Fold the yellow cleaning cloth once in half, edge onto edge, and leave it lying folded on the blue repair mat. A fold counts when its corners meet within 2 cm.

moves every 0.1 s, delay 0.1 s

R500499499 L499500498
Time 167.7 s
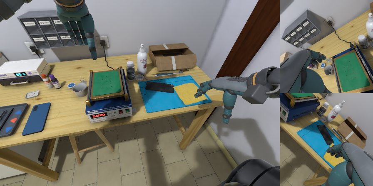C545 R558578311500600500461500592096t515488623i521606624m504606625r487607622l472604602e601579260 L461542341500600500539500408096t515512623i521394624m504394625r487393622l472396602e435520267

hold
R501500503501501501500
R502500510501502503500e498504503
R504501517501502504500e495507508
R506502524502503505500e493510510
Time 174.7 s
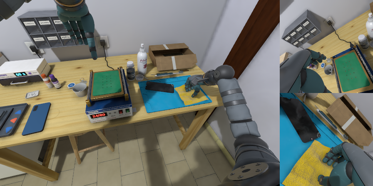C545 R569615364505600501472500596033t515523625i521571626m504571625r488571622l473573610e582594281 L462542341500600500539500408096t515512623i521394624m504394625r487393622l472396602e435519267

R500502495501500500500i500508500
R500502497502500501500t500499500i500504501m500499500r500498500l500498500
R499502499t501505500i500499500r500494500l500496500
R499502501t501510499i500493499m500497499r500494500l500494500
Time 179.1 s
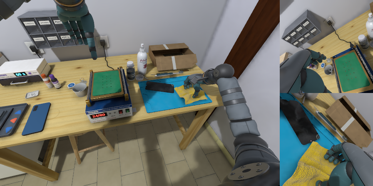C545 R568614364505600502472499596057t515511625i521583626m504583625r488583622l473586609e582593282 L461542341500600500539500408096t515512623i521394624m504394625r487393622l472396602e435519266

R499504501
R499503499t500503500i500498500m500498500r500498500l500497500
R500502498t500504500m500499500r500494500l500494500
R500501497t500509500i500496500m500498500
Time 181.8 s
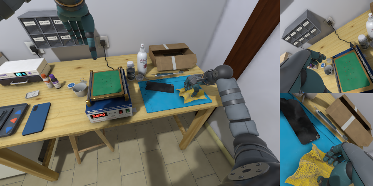C545 R568615365505600502473500596038t515521624i521574625m504575626r488575622l472577609e582593281 L462542341500600500539500408096t515512623i521394624m504394625r487393622l472396602e435519267

Rt500491500i500505500m500502500r500502500l500502500
R500501499500501499500t500486500i499510500m500507500r500507500l501504500
R500501500t500490500i499506500m500503500r500503500l500503500
R500501500500501500500t500487500i500510500m500507500r500506500l501504500
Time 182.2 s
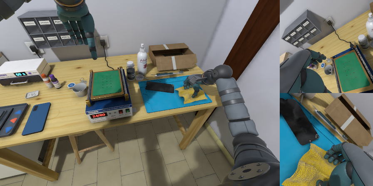C545 R568615366505600502475499597056t515511624i521583625m504581625r488581622l472583609e582593282 L462542341500600500539500408096t515512623i521394624m504394625r487393622l472396602e435519267

R500500500t500492500m500504500l500505500
R500500500500501500500t501492499i500510499m500508500r500506500l500505499
R500500500t501497500i500509499m500509500r500506500l500505498
R500500500500501500500t501500500m500510500r500505500l500504499
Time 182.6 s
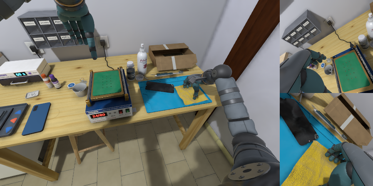C545 R568615366505600502476499597074t515499624i521591625m504586625r488587622l473589609e581593282 L461542341500600500539500408096t515512623i521394624m504394625r487393622l472396602e435519267

Rt500503501i500499500m500509500l500502499
R499500500500501500500i500497501m500504500l500501500
Rt500507501i500495501m500497500r500495500l500496501
R500500499t500512501i500494501m500494500
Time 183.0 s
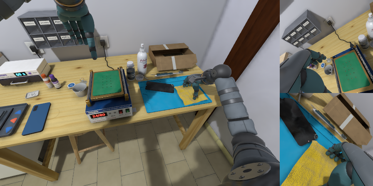C545 R568615367505600502477499597083t515497624i521596625m504595625r487593622l472593608e581593283 L461542341500600500539500408096t515512623i521394624m504394625r487393622l472396602e435519267

Rt500514501i500493501m500493500l500497501
hold
Rt501511500i500495500m500497500r500498500l500499501
Rt501509500i500496500m500497500l500497500
